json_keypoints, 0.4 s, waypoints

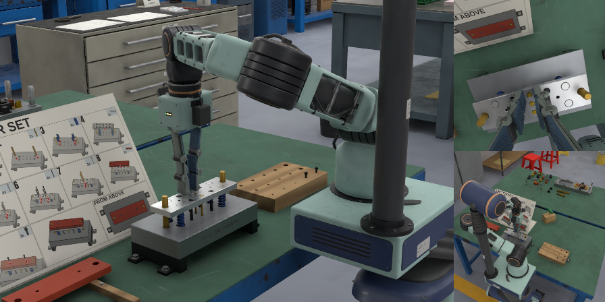R 335 180 949, 0 -1 -100, 0 -100 1, 16. Base. Camera -624 1220 1484, 60 -73 -32, -77 -63 -1
{"arm": {"points": [335.1, 181.0, 1069.3, 335.4, 198.2, 949.1, 335.3, 161.8, 949.4]}, "base": [0.0, 0.0, 0.000]}

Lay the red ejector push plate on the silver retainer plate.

{"arm": {"points": [336.3, 189.7, 1113.5, 337.4, 207.0, 993.4, 335.8, 170.6, 993.7]}, "base": [0.1, 0.2, 0.000]}
